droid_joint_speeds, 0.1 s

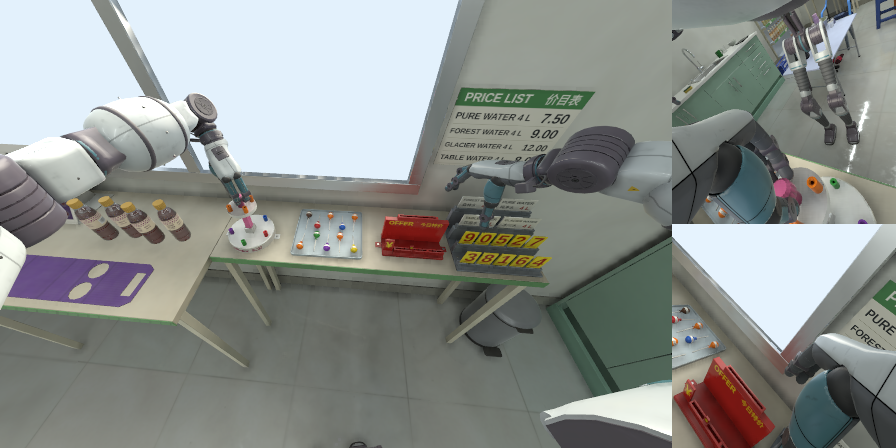R joints 61 95 -51 127 -117 44 -143, 569 -438 265, 10 1 -99, 98 15 10, 119, tips 21 -14 152, 30 130 154, 6 130 154. L joints 102 31 -90 56 120 -102 -117, 777 223 201, 0 -1 -100, 81 58 -1, 22, tips 22 -36 153, 30 -78 154, 6 -79 154. Torso joints 509. Base. Camera 174 -12 678, 67 -10 -74, -15 -99 0

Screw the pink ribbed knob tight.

[0.00, 0.00, 0.00, 0.01, 0.00, 0.00, 0.00, 0.00, 0.000, 0.000, 0.000, 0.000, 0.000, 0.000, 0.000, 0.000, 0.000, 0.00, -0.01, 0.00, -0.01, 0.00, 0.00, 0.00, 0.94, -0.001, 0.010, 0.000, 0.000, 0.000, 0.000, -0.003, -0.010, 0.000, 0.000, 0.000, 0.000, 0.00]
